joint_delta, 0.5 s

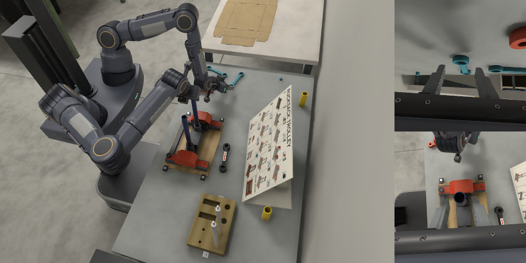R joints 26 77 79 99 104 -68 161, 459 45 281, 0 50 -87, 100 -1 0, 36. L joints 8 75 -10 93 -120 53 -16, 526 383 40, 37 67 -64, -88 48 -1, 50. Torso joints 589. Base. Camera 787 -667 1095, -25 54 -80, 95 30 -10

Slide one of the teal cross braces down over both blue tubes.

R638448591529567411280500 L498494500505502500498500 T496 B500500500
